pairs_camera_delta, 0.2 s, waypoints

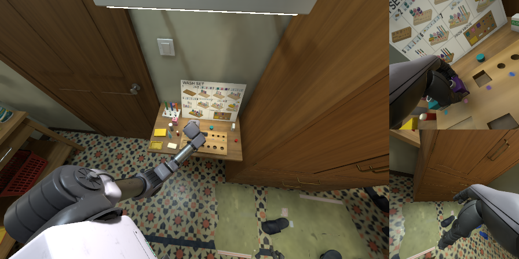R 310 581 556, 0 50 87, 71 -61 35, 96, tips 15 -12 123, 26 105 124, 5 106 125, -16 106 122, -40 102 103. L 12 11 903, 1 49 87, -13 86 -48, 31, tips 15 -23 124, 23 -70 125, 5 -69 125, -12 -43 56, -28 -40 51. Base. Head 45 60. Camera 856, 0 -50 -87

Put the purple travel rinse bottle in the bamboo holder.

R: position x=+0 y=+0 z=+0 thumb thumb_x=+0 thumb_y=+0 thumb_z=+0 index index_x=+0 index_y=+0 index_z=+0 ring ring_x=+0 ring_y=+0 ring_z=+0 | L: position x=+0 y=+0 z=+1 rotation rx=+0.0 ry=-0.3 rz=-0.4 grip=-1 thumb thumb_x=-1 thumb_y=+1 thumb_z=+0 index index_x=+0 index_y=+0 index_z=+0 ring ring_x=+0 ring_y=+0 ring_z=+0 little little_x=+0 little_y=+0 little_z=+0 | base forward=+0 left=+0 turn_left=+0.0
